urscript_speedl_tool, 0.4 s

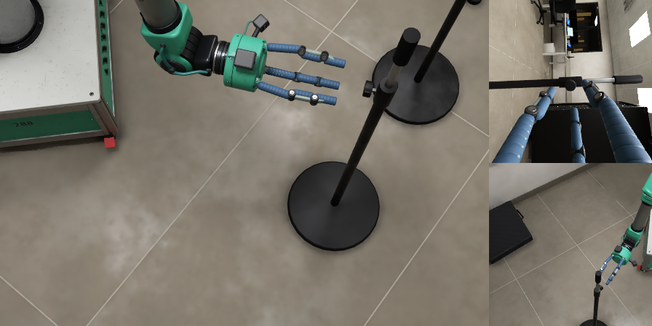R 150 1124 523, 97 0 -24, 15 -76 63, 64. Camera 1959, -1 95 31, 100 1 0

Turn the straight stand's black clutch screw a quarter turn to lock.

speedl(in_tool([0.005, 0.005, 0.054, 0.02, 0.01, -0.01]), a=5)
rq_move(146)
